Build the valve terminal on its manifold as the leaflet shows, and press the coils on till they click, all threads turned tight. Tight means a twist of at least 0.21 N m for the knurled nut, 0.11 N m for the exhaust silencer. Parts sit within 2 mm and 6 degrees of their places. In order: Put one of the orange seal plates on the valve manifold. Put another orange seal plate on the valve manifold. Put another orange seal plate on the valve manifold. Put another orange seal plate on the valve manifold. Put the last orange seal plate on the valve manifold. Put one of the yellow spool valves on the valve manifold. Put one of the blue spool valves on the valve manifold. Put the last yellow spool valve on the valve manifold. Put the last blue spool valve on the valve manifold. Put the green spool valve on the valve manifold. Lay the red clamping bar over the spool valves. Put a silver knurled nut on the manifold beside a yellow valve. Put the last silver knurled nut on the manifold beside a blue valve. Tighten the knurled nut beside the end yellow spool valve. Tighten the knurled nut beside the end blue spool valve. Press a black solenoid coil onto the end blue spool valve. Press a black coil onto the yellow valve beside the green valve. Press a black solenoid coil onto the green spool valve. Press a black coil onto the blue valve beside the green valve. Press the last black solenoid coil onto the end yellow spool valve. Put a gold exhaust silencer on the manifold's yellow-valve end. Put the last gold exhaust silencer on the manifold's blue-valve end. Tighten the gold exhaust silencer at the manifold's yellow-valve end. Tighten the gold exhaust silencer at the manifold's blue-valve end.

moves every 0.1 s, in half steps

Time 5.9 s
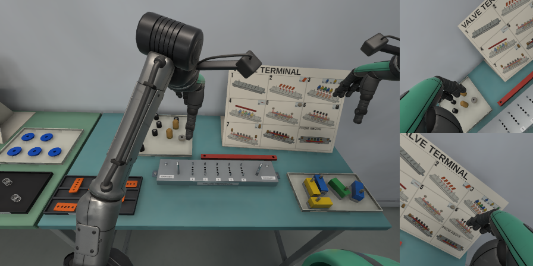C543 R600563356500600501513499599096t515488623i521606624m504606625r487607622l472604602e674541301 L502564340500600501488501401096t515512623i521394624m504394625r487393622l472396602e473574260

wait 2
Li501500500r500511501l500502501
Li502500500m501500500r500542494l502524507
Lm502500500r502564467l506554496
Li502500500r503553448l507562468
Lr502525453l504539454
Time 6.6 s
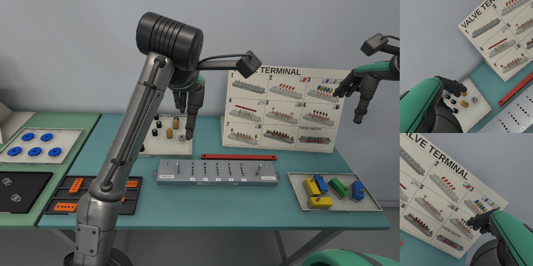C543 R600563356500600501512499599096t515488623i521606624m504606625r487607622l472604602e674541301 L502564340500600501488501401096t515512623i523394624m506394625r489456593l477448599e473574260

Lr501504475l501512464
Ll501500483
Lr500500497l501500495
Ll501500496
Ri501500500r500489501l500498501 Ll500500498
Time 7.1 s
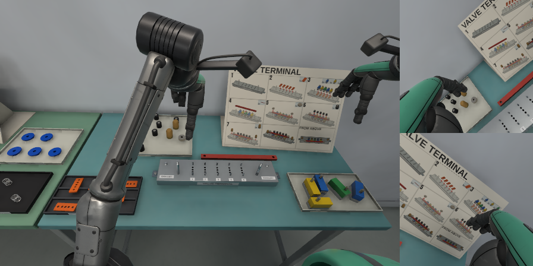C543 R600563356500600501512499599096t515488623i521606624m504606625r487607622l472604602e674541301 L502564340500600501488501401096t515512623i524395624m506394625r490460567l479461561e473574260

Ri502500500m501500500r500458494l502476507
Rm502500500r502436467l506446496
Rm502500500r503447447l507438468
Ri501500500r502476454l504461454
Rr501496475l502487462
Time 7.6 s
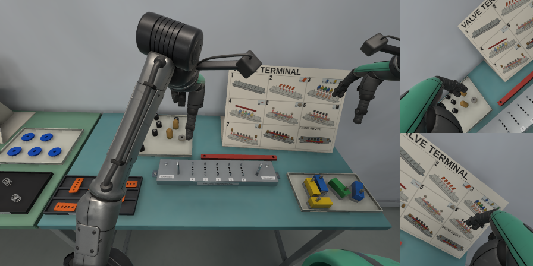C543 R600563356500600501513499599096t515488623i523606624m506606625r490540575l478538578e674541301 L502564340500600501488501401096t515512623i524395624m506394625r490460566l478461560e473574260

Rl500501484
Rr500500497l501500495
R500492498 L500492498
R501474496l500500498e500470490 L501476496e501486504
R499454496502500500500r500500499e497446481 L501456496502500500500e502468502
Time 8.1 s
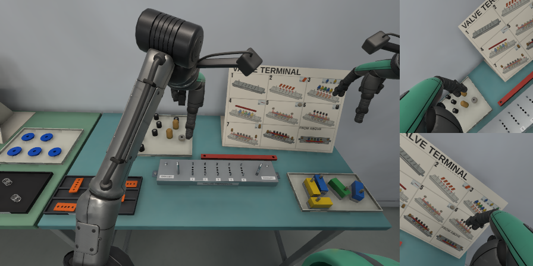C543 R601562356501600500512500599096t515488623i524605624m506606625r490540567l479539561e674539300 L502563340500600500488500401096t515512623i524395624m506394625r490460566l478461560e473573260

R499442496l500500499e496432477 L501442496e500450498
R501448494e495442481 L501450496e500450498
R502454500e494450485 L502454502e500452500
R501468506e496456487 L503466507e502460500
R501488508498500500500e499468492 L501484506498500500500e504480503
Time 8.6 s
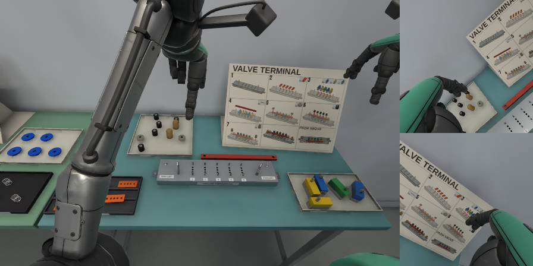C543 R600548356500600501512499599096t515488623i524605624m506606625r490540566l478539560e673524295 L502550340499600501488501401096t515512623i524395624m506394625r490460566l478461560e473560260

Le503496505
L502502500
hold
hold
hold
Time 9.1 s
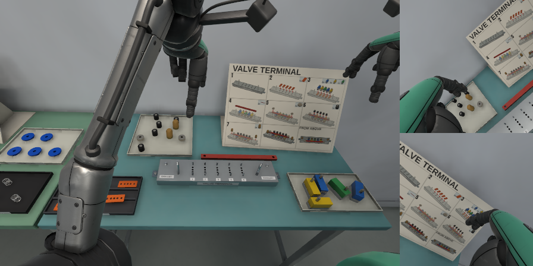C543 R600548357501600501512499599096t515488623i524605624m506606625r490540566l478539560e672523295 L502550341500600501488501401096t515512623i524395624m506394625r490460566l478461560e474560261

B500503501
R500498498 B499509503
B498518507
L492502501 B497528510
B496536513
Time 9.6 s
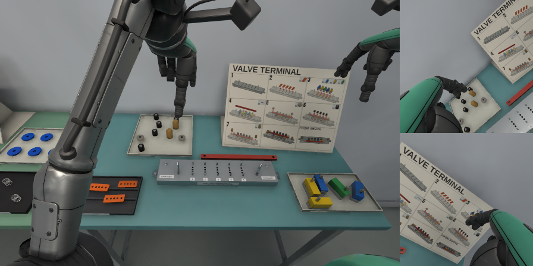C543 R592548357500600501511499599096t515488623i524605624m506606625r490540566l478539560e664523297 L494549339499600501490501401096t515512623i524395624m506394625r490460566l478461560e466559258

B495543516
B494547518
B494550518
B494551519
B494550519
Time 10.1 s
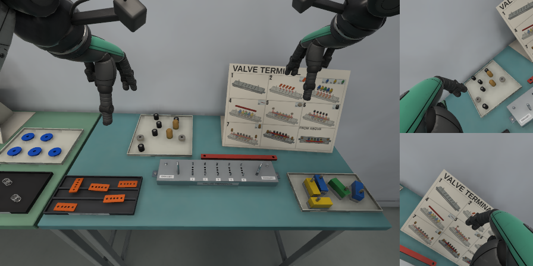C543 R559548356500600501504499600096t515488623i524605624m506606625r490540566l478539560e635523300 L462549332500600501496501400096t515512623i524395624m506394625r490460566l478461560e440559250

B495547518
B495542515
B496536513
B497528510
B498519507
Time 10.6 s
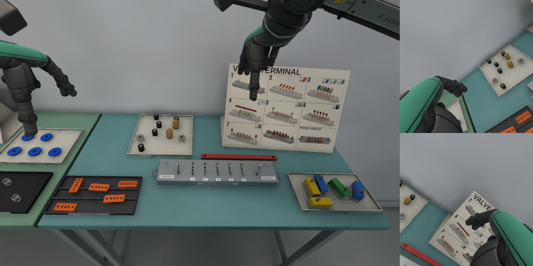C543 R531548353501600501499499600096t515488623i524605624m506606625r490540566l478539560e611523302 L435550324500600501501501400096t515512623i524395624m506394625r490460566l478461560e418560242

B499509504
hold
hold
hold
hold
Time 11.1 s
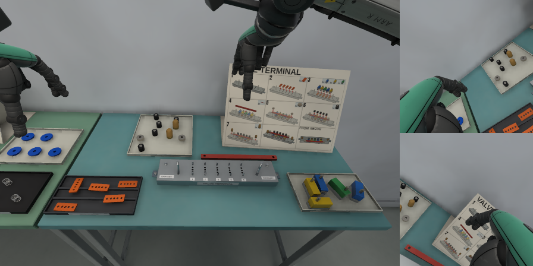C543 R529548353500600501499499600096t515488623i524605624m506606625r490540566l478539560e608523302 L433549324499600501502501400096t515512623i524395624m506394625r490460566l478461560e416559240

hold
Rt500504501i500493501m500496500 L498512502t500496501i500507501m500504500
Rt500510501i500487501m500490500 L499526504t500490501i500513501m500510500
Rt500511501i500486501m500488500 L499538506500502500500t500489501i500514501m500512500
Rt500512500i500490500m500488500 L497546506t500488500i500512500m500512500
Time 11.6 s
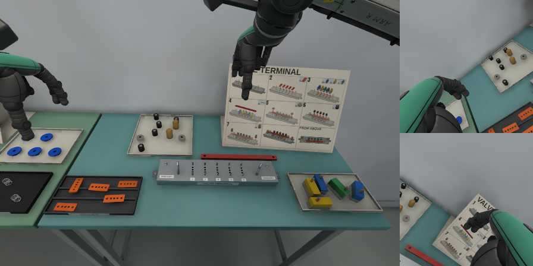C543 R528548353500600501498499600088t515494624i524595626m506600625r490540566l478539560e608523302 L433553324500600501502501400088t515506624i524405626m506400625r490460566l478461560e417564241

Rt500505500i500496500m500495500 L497552508500502500500t500488500i500511500m500512500
Rt500506500i500498500m500495500 L497556508500502500500t500487500i500511500m500512500
Rt500505500i500499500m500498500 L497556506t500486500i500511500m500512500
Rt500511500i500495500m500495500r500501498l501500498 L497556506500502500500t500488500i500512500m500512500
Rt500502500i500500499m500499500r500501500l501500500 L497556506t500490500i500512500m500512500
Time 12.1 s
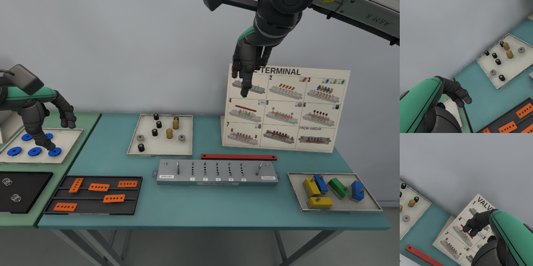C543 R528548353501600501498499600069t515505624i524588626m506590625r490540566l478539560e608523302 L432567326500600501500501400051t515487624i524422626m506419625r490460566l478461560e420577241

Rt500498500i500501500m500499500 L497558506500502500500t500491500i500506500m500512500
Rr500500501l500500501 L497556506500502500500t500491500i500506500m500505500
L499556506500502500500t500497500m500505500
L497556506500502500500t500497500
L497556506500502500500i500503499
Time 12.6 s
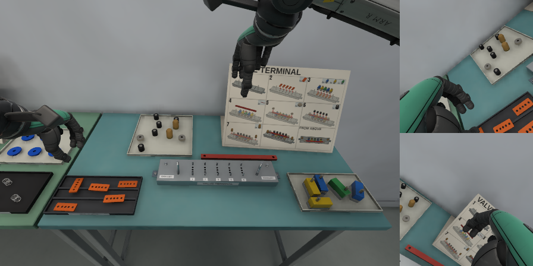C543 R528548353500600501498499600068t515505624i524589626m506589625r490541566l479539560e608523302 L431584328500600501498501400027t515475624i524433626m506432625r490460566l478461560e424587237

L497556506500502500500t501490498i499505498m500505498r500499498l500500498
L499556506500502500500t500499500i500501500m500501500r500499500l501500500
L499554504500502500500t499500500i500498500
L497550504t499503501i500497501r500500501
L497544504500502500500
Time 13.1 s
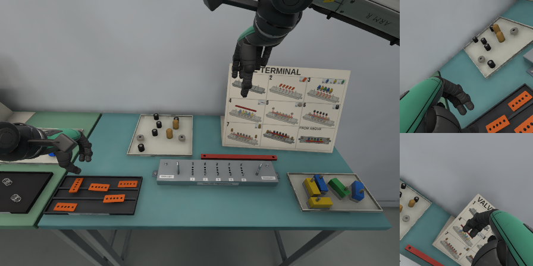C543 R528548353501600501498499600068t515505624i524589626m506589625r490541566l479539560e608523302 L430597329500600500496500400022t515472624i524435625m506434625r490459566l479461559e428594234

L497540504
L500536502
L500530502
L500522502
L500518502500502500500
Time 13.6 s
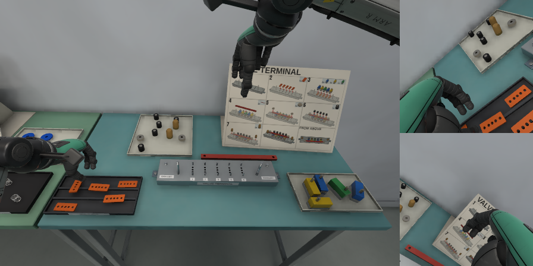C543 R528548353501600501498499600068t515505624i524589626m506589625r490541566l479539560e608523302 L430606330500600500496500400024t515473624i523434625m506434625r490460566l479461560e431597231

hold
hold
hold
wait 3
R494504497497500504500
R488512490492498511500
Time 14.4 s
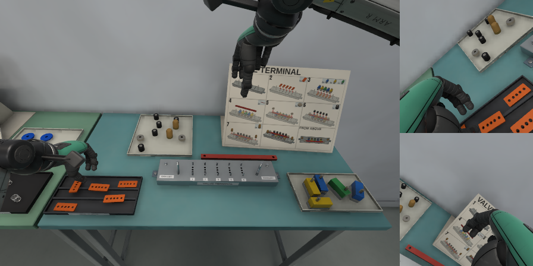C543 R528549353500600500499500600068t515505624i524589626m506589625r490541566l479539560e608523302 L430608330500600500495500400024t515473624i523434625m506434625r490460566l479461560e431598231

R477520482487496518500 L500500500
R468526474481494527500e515522507
R457530464474494534500e519524505
R451528453466496543500e521532508
R445524444459496550500e523544510
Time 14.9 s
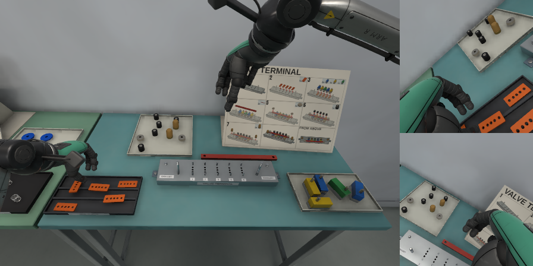C543 R518555344475595481492518598068t515505624i524589626m506589625r490541566l479539560e611529304 L430608330500600500495500400024t515473624i523434625m506434625r490460566l479461560e431598231

R442514435452498557500e529552509
R441500427443502563500e529552507
R446482422432506568500e536562504
R454460425423510570500e538566500
R466438435415514573500e537570498
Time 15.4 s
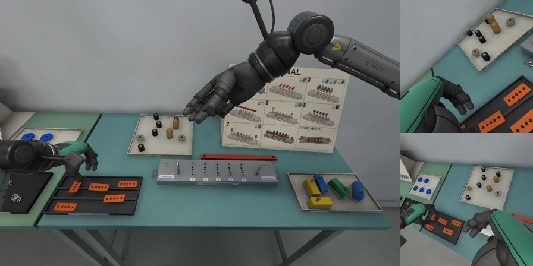C543 R501552324432546443473557578068t515505624i524589626m506589625r490541566l479539560e619543306 L430608330500600500495500400024t515473624i523434625m506434625r490460566l479461560e431598231

R482416452406516573500e538572492
R502402474397518572500e537576488
R522394504391520571500e535574484
R543398536385522570500e536576480
R562410567379524567500e535574473
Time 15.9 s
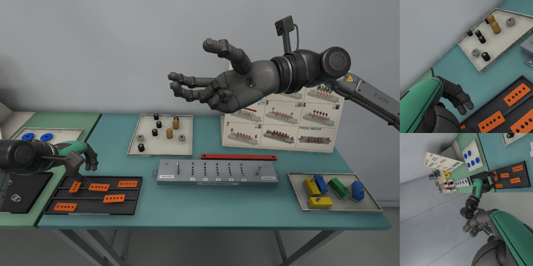C543 R502523321424447462437575520068t515505624i524589626m506589625r490540566l479539560e628561302 L430608330500600500495500400024t515473624i523434625m506434625r490460566l479461560e431598231

R579436595374524564500e534572469
R592470615372524561500e532568465
R600512627369524557500e531568463
R604554627367524553500e529564458
R604598615366524548500e528560456
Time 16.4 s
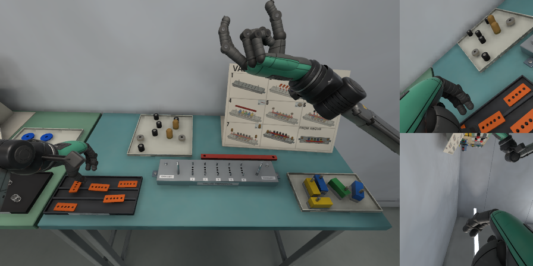C543 R527518353464428560407525474068t515505624i524589626m506589625r490540566l479539560e637577294 L430608330500600500495500400024t515473624i523434625m506434625r490460566l479461560e431598231

R598636594367522540500e528554452
R589664564371520533500e528548452
R582678532376520524500e531536450
R577680501384520515500e533526451
R575668474393518508500e534514453
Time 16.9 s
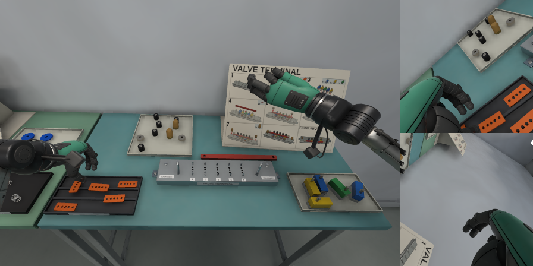C543 R551562369489521597403477494068t515505624i524589626m506589625r490540566l479539560e645587281 L430608330500600500495500400024t515473624i523434625m506434625r490460566l479461560e431598231

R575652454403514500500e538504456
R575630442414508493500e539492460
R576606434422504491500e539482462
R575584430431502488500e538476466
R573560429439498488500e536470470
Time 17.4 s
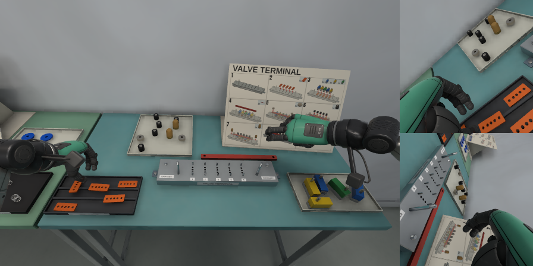C543 R569595355497578562403484516068t515505624i524589626m506589625r490540566l479539560e656584270 L430608330500600500495500400024t515473624i523434625m506434625r490460566l479461560e431598231

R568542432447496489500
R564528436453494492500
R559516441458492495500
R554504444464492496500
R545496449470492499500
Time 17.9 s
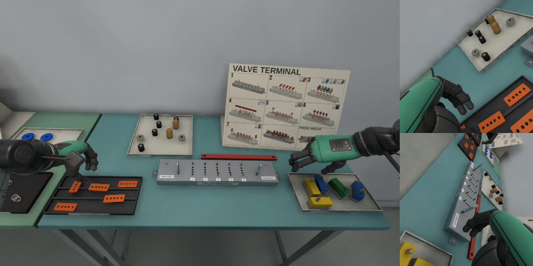C543 R585605336501597524401498514068t515505624i524589626m506589625r490540566l479539560e663577262 L430608330500600500495500400024t515473624i523434625m506434625r490460566l479461560e431598231

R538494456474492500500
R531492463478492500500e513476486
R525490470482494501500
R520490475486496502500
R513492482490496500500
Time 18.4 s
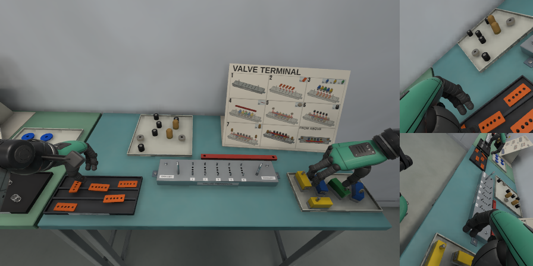C543 R594603324500600503400500508068t515505624i524589626m506589625r490540566l479539560e667571258 L430608330500600500495500400024t515473624i523434625m506434625r490460566l479461560e431598231

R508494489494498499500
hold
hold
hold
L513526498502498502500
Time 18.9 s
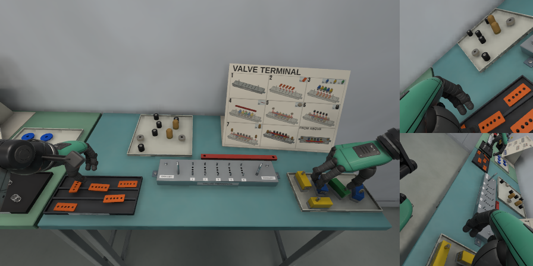C543 R595602323500600500400500507068t515505624i524589626m506589625r490540566l479539560e667570258 L430608330500600500495500400024t515473624i523434625m506434625r490460566l479461560e431598231

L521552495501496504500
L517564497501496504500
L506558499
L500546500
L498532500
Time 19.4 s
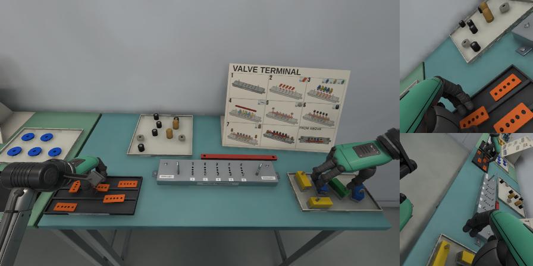C543 R595602323500600500400500507068t515505624i524589626m506589625r490540566l479539560e667570258 L432623330498600501497501400024t515473624i523434625m506434625r490460566l479461560e436602226

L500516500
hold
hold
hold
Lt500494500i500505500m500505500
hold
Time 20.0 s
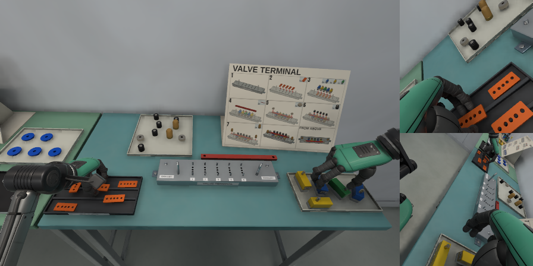C543 R595602323500600500400500507068t515505624i524589626m506589625r490540566l479539560e667570258 L432624330498600501497501400020t515471625i523436626m506436626r490460566l479461560e436603226

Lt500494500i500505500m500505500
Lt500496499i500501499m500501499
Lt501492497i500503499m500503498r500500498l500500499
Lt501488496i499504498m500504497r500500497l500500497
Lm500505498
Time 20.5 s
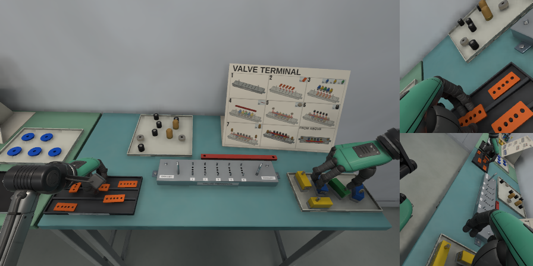C543 R595602323500600500400500507068t515505624i524589626m506589625r490540566l479539560e667570258 L432624330498600501497501400017t515469624i524437625m506437625r490460564l479461558e436603226

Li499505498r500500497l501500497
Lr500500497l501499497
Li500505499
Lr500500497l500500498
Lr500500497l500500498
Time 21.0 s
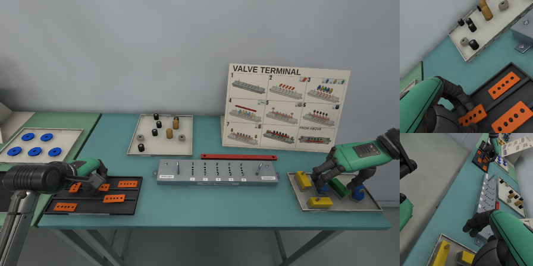C543 R595602323500600500400500507068t515505624i524589626m506589625r490540566l479539560e667570258 L432624330498600501497501400017t515469624i524437625m506437625r490460561l479460554e436603226

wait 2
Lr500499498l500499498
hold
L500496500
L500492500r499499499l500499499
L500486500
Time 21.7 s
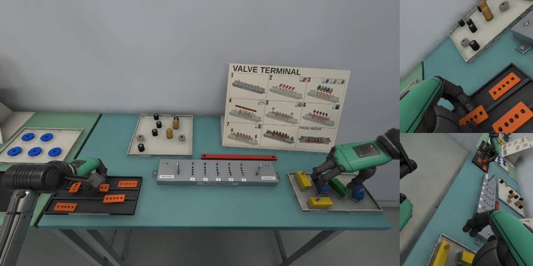C543 R595602323500600500400500507068t515505624i524589626m506589625r490540566l479539560e667570258 L432623330498600501497501400011t515465623i524439625m506439624r490459557l478459551e436603226

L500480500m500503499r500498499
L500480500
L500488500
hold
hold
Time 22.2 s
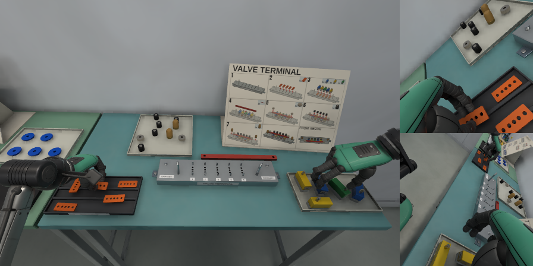C543 R595602323500600500400500507068t515505624i524589626m506589625r490540566l479539560e667570258 L432620330498600501497501400011t515465623i524439625m506439624r490457556l478458551e435602227

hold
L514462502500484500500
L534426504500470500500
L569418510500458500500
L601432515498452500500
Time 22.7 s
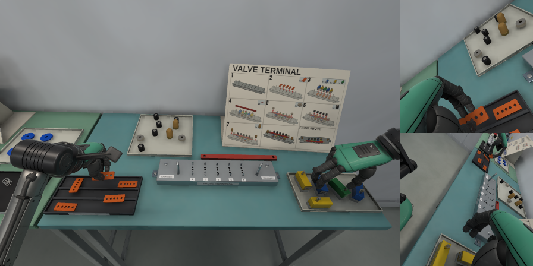C543 R595602323500600500400500507068t515505624i524589626m506589625r490540566l479539560e667570258 L440609331498600501515501401011t515465623i524439625m506439624r490457556l478458550e433600232

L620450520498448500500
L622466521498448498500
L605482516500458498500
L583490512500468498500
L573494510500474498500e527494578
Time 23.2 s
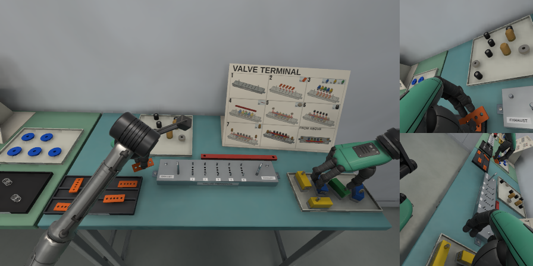C543 R595602323501600500400500507068t515505624i524589626m506589625r490540566l479539560e667570258 L469601335499600500555501416011t515465623i524439625m506439624r490457556l478458550e436598257

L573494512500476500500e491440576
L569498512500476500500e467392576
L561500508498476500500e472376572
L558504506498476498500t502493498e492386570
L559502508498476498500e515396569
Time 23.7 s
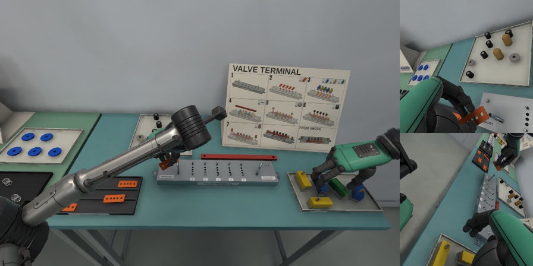C543 R595602323501600500400501507068t515505624i524589626m506589625r490540566l479539560e667571258 L486601338498600500572502431011t515465623i524439625m506439624r490457556l478458550e433575276

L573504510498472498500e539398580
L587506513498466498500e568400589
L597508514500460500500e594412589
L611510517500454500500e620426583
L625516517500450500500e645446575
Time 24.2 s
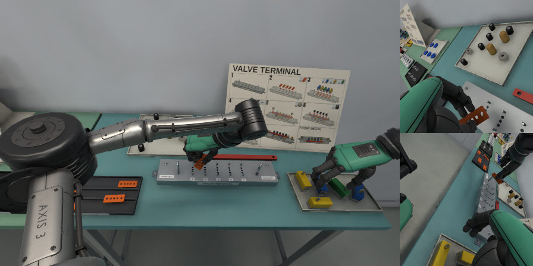C543 R595602323501600500400501507068t515505624i524589626m506589625r490540566l479539560e667571258 L511603342499600499591501460010t515465623i524439625m506439624r490457556l478458550e453552298

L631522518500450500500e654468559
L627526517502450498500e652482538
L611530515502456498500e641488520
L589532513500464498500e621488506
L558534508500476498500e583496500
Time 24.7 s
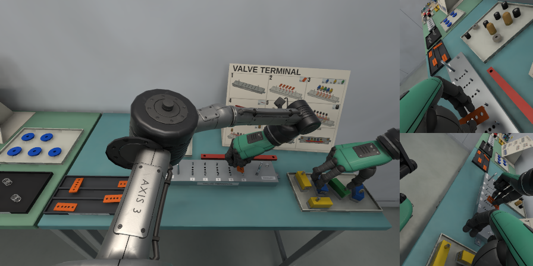C543 R595602323500600500400500507068t515505624i524589626m506589625r490540566l479539560e667571258 L537610346499600499600501495010t515465623i524439625m506439624r490457556l478458550e491546307

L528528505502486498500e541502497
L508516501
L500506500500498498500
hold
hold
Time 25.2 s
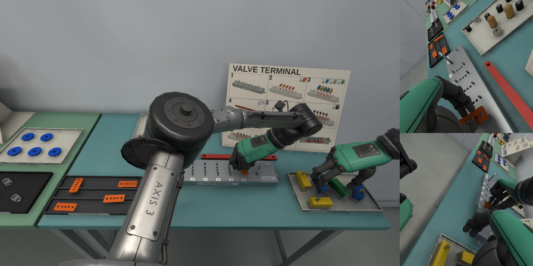C543 R595602323500600500400500507068t515505624i524589626m506589625r490540566l479539560e667570258 L541614346500600500600500502010t515465623i524439625m506439624r490457556l478458550e496547307

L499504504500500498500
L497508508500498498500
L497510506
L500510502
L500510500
